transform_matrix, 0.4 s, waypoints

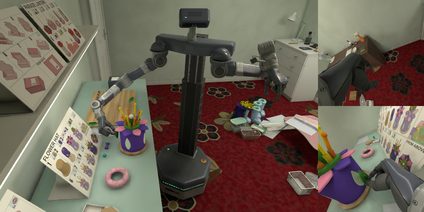R 567 -289 893, -12 86 -50, 99 14 -1, 0, tips 15 39 125, 16 56 126, 6 44 73, -10 41 64, -21 39 58. L 303 519 1219, 0 0 -100, -64 -77 0, 26, tips 15 -18 125, 15 -75 126, 6 -44 74, -10 -40 66, -22 -39 60. Base. Camera 1380 404 1730, -77 -36 -53, -43 90 0
right matrix: -0.062 0.991 -0.120 0.567 0.494 0.135 0.859 -0.289 0.867 -0.006 -0.498 0.893; gripper: 0.000; thumb: 0.015 0.039 0.125; index: 0.016 0.056 0.126; middle: 0.006 0.044 0.073; ring: -0.010 0.041 0.064; little: -0.021 0.039 0.058
left matrix: 0.767 -0.642 0.004 0.303 -0.642 -0.767 -0.002 0.519 0.005 -0.001 -1.000 1.219; gripper: 0.026; thumb: 0.015 -0.018 0.125; index: 0.015 -0.075 0.126; middle: 0.006 -0.044 0.074; ring: -0.010 -0.040 0.066; little: -0.022 -0.039 0.060
base: 0.000 0.000 0.000

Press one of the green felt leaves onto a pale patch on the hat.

right matrix: -0.043 0.992 -0.116 0.560 0.493 0.122 0.861 -0.265 0.869 -0.020 -0.494 0.893; thumb: 0.015 0.040 0.125; index: 0.016 0.055 0.125
left matrix: 0.767 -0.642 0.004 0.302 -0.642 -0.767 -0.003 0.519 0.005 0.000 -1.000 1.219; index: 0.015 -0.075 0.125
